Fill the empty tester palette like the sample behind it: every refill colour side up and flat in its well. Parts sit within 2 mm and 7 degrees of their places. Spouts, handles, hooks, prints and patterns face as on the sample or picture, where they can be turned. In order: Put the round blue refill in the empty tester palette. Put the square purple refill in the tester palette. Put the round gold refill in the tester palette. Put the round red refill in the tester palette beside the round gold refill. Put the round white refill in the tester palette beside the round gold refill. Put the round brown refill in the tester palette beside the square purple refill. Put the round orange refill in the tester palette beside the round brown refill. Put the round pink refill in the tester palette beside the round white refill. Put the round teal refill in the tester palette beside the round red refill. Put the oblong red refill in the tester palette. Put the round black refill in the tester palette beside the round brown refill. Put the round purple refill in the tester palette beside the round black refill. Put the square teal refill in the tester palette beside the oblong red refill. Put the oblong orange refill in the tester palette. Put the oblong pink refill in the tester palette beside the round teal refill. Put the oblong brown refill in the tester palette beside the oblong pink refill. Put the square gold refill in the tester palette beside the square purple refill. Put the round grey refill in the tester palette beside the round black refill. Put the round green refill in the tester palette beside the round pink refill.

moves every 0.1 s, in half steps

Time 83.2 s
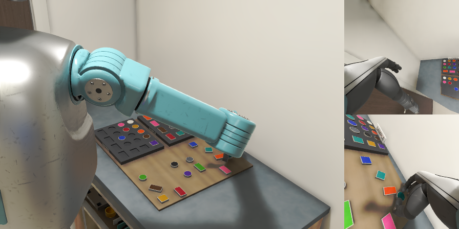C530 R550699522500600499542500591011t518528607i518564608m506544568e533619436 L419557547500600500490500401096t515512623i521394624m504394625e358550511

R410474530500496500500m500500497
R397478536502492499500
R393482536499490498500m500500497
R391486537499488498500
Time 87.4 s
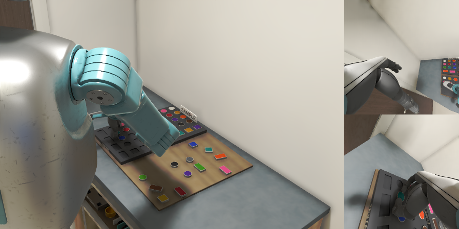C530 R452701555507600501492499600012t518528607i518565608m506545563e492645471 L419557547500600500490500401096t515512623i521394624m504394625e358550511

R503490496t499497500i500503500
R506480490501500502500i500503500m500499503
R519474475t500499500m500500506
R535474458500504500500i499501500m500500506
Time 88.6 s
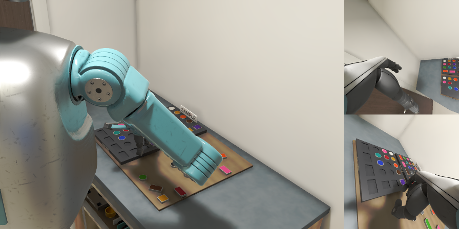C530 R482692517503600500534499594016t518525607i517568608m506543574e517641438 L419557547500600500490500401096t515512623i521394624m504394625e358550511

R570504411501540502500
R570504411500540500500
R569508410498540501500
R568512412499540503500e530446440
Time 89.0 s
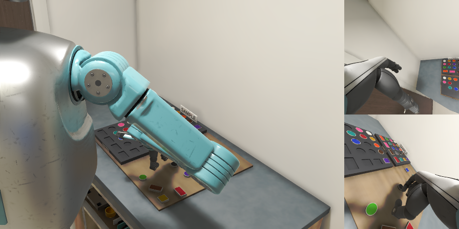C530 R496694498501600500560499580016t518525607i517568608m506543574e523633422 L419557547500600500490500401096t515512623i521394624m504394625e358550511

R564514419501538502500
R557516427500536500500
R546518439500532500500
R535518453500526500500
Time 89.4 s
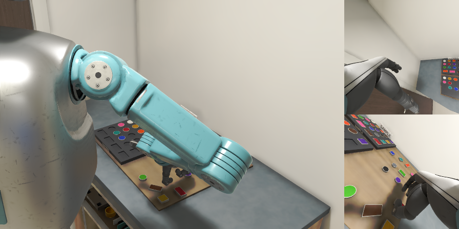C530 R506696485500600500576500565016t518525607i517568608m506543574e527624412 L419557547500600500490500401096t515512623i521394624m504394625e358550511

R523518470498518501500
R513518485498510501500
R505512493
R501504497
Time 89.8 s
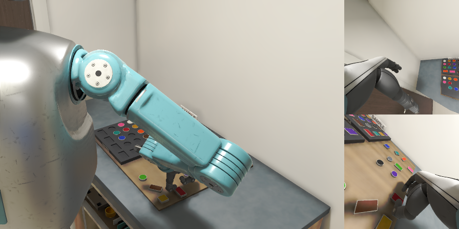C530 R509700481500600500581500558016t518525607i517568608m506543574e527623410 L419557547500600500490500401096t515512623i521394624m504394625e358550511

hold
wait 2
R501506497500504500500
R500514496500506500500
R500518496
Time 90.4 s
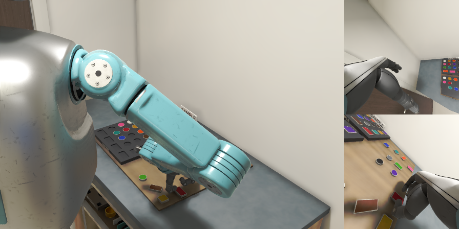C530 R510701480500600500582500557016t518525607i517568608m506543574e526624409 L419557547500600500490500401096t515512623i521394624m504394625e358550511

R501518497500504500500
R500514500
R500510500
hold
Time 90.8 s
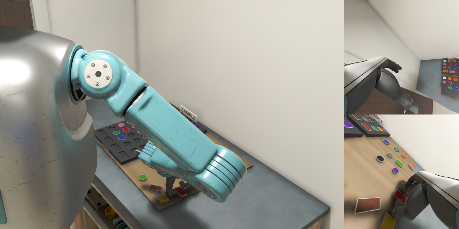C530 R510704480500600500583500555016t518525607i517568608m506543574e524627409 L419557547500600500490500401096t515512623i521394624m504394625e358550511

hold
hold
Rt500506500i501495500
hold
Ri501494500
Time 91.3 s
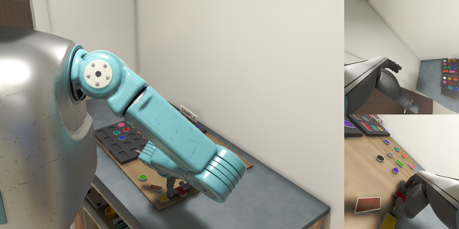C530 R510704480500600500583500555010t518529607i518565608m506543574e524627409 L419557547500600500490500401096t515512623i521394624m504394625e358550511

Ri500494500
Rt500497499i500499499
Rt500500498i500498498m500500499
Rt500503497i501496497m500500497
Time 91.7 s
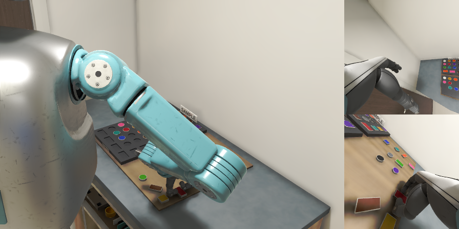C530 R510704480500600499583500555009t517529606i518562607m506543573e524627409 L419557547500600500490500401096t515512623i521394624m504394625e358550511

Rt500506498i501494498
R498496501m500500497
R496488502m500500497
R489476510i501493497m500500497
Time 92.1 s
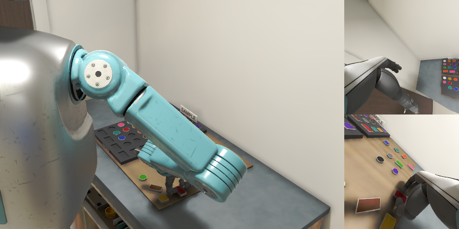C530 R509702480500600500583500555008t518530607i518562608m506544569e524626409 L419557547500600500490500401096t515512623i521394624m504394625e358550511

R475468521m500500497e499512516
R457466539e486536530
R442468554m500500497
R429474564499498498500
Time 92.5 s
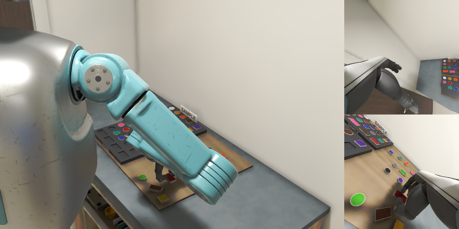C530 R499696489500600499583500555008t518530607i518562608m506544566e521633414 L419557547500600500490500401096t515512623i521394624m504394625e358550511

R423480570m500500497
R420488572501498497500
R420492572501500497500
R420498572498500496500m500501499e427548586
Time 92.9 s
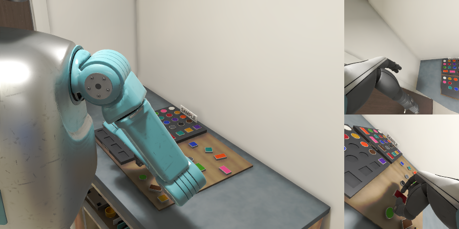C530 R483693504502600499583499556008t518530607i518562608m506544563e507649429 L419557547500600500490500401096t515512623i521394624m504394625e358550511

R420502572e428536588
R425504569499498498500
R430508562499498498500
R443512551
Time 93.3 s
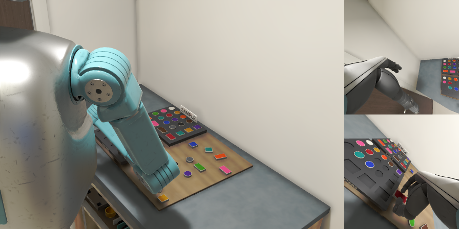C530 R468695517504600498582498556009t518530607i518562608m506545563e492655445 L419557547500600500490500401096t515512623i521394624m504394625e358550511

R454516541501498497500
R468516530
R481516516500500500500
R492512506
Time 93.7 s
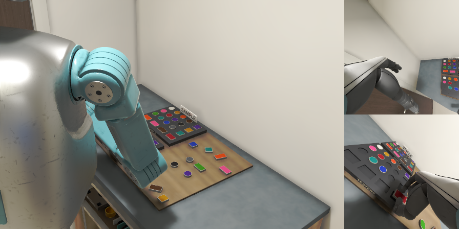C530 R462698523505600498582497557009t518530607i518562608m506545563e484656452 L419557547500600500490500401096t515512623i521394624m504394625e358550511

hold
R500502500
hold
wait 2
R502504499501500497500
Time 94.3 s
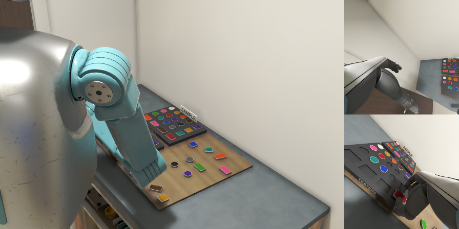C530 R462698523505600498582497557009t518530607i518562608m506545563e484656452 L419557547500600500490500401096t515512623i521394624m504394625e358550511

R504508500501502497500
R502508499499502498500
R500506500
R498504501
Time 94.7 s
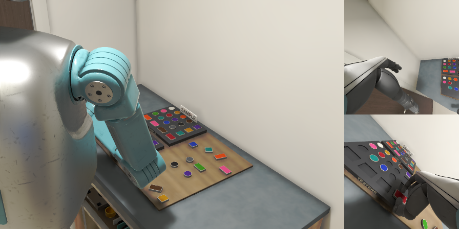C530 R462700523507600498583496556009t518530607i518562608m506545563e483656452 L419557547500600500490500401096t515512623i521394624m504394625e358550511

R498502501
R498504501
R498506501
R500506500
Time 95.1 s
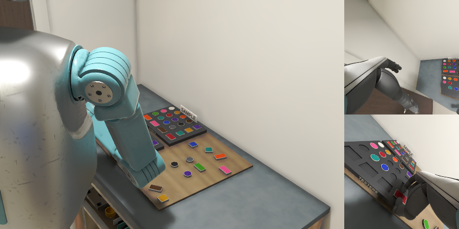C530 R462701523507600498583496556009t517530607i518562608m506545563e483656452 L419557547500600500490500401096t515512623i521394624m504394625e358550511

hold
hold
hold
hold
R500502500503500501500t500502499i501496499
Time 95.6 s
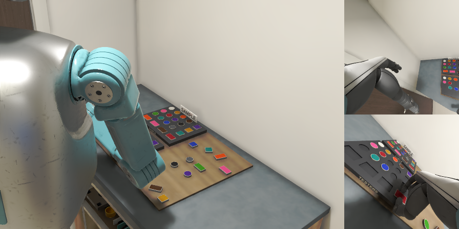C530 R462701523506600498583496556009t517530607i518562608m506545563e483656452 L419557547500600500490500401096t515512623i521394624m504394625e358550511

R500500500504500503500t500499500i500499500
R502500499504500504500i500501500
R502498499505500502500t500498500i500502500
R502488499t500497500i500504500m500500501
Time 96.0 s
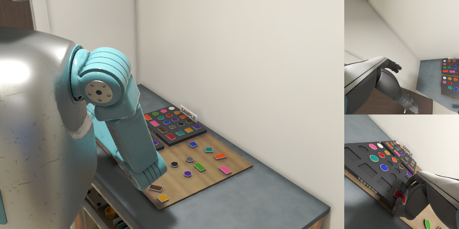C530 R462701523505600501583496556011t517528607i518564609m506545563e484656450 L419557547500600500490500401096t515512623i521394624m504394625e358550511

R508478498501500502500t499494500i499507499m500499505
R526470494t499496500m500500506e530492496
R548466489500498500500m500500506
R573470486500492500500i500501500m500500506
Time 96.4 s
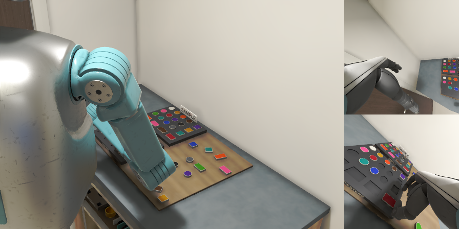C530 R469694521504600502582496557018t517524607i517570608m506544570e489655449 L419557547500600500490500401096t515512623i521394624m504394625e358550511

R592480478498490501500t500501499m500499505
R605492477499486503500
R607500478499482503500m500500502e597452444
R601510478499478503500e595442448
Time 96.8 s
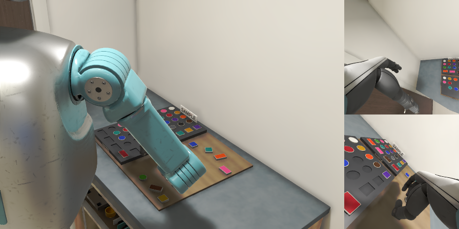C530 R488693517502600501576497564017t517524606i517570608m506543574e507648439 L419557547500600500490500401096t515512623i521394624m504394625e358550511

R590516479497478504500
R572522482497482504500
R553524489499486503500
R532524493500490500500
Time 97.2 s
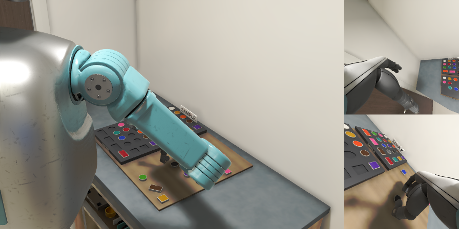C530 R504698514500600500566500575017t517524606i517570608m506544574e520638431 L419557547500600500490500401096t515512623i521394624m504394625e358550511

R516520496500494500500
R505512497
hold
R500502500
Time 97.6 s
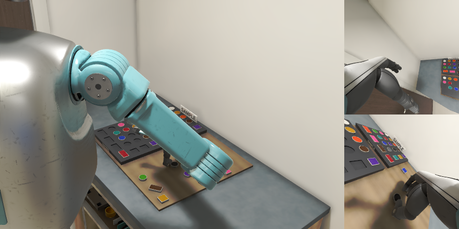C530 R505700513500600500565500576017t517524606i517570608m506544574e521637429 L419557547500600500490500401096t515512623i521394624m504394625e358550511

hold
hold
hold
R500506500
R501512502
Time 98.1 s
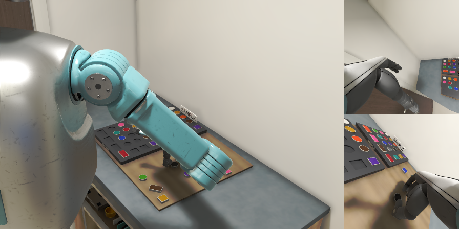C530 R505701513500600500565500576017t517524606i517570608m506544574e521637429 L419557547500600500490500401096t515512623i521394624m504394625e358550511

R501518502
R500518500
R500514500
R500510500
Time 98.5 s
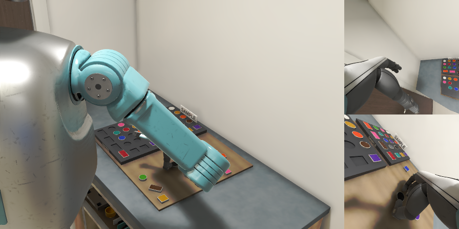C530 R505704514500600500565500576017t517524606i517570608m506544574e520638430 L419557547500600500490500401096t515512623i521394624m504394625e358550511

hold
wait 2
Rt501505500i501495500
hold
Ri501495500
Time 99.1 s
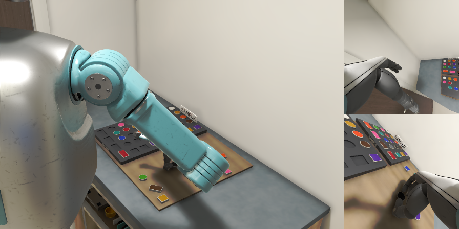C530 R505704514500600500565500576014t517527606i518567608m506544574e519638430 L419557547500600500490500401096t515512623i521394624m504394625e358550511

Ri500495500
Rt500498500i500499499
Rt500500499i500497498m500500498
Rt500503498i500496498m500500497
